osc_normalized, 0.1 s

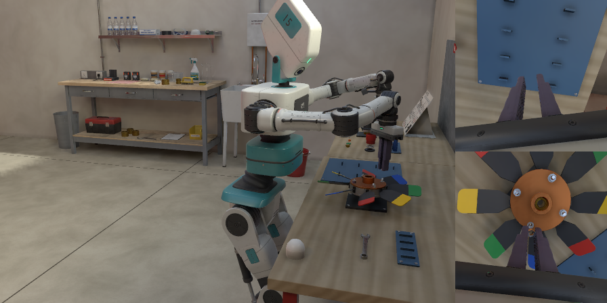R 466 22 143, -1 0 -100, -69 72 0, 12. L 410 400 187, 1 0 -100, -39 92 0, 22. Base. Camera 615 -1723 651, -40 88 -26, 91 42 -1

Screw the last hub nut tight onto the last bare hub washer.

[0.000, 0.000, 0.000, 0.000, 0.000, 0.000, 1.00, 0.000, 0.000, 0.000, 0.000, 0.000, 0.000, 0.65, 0.000, 0.000, 0.000]
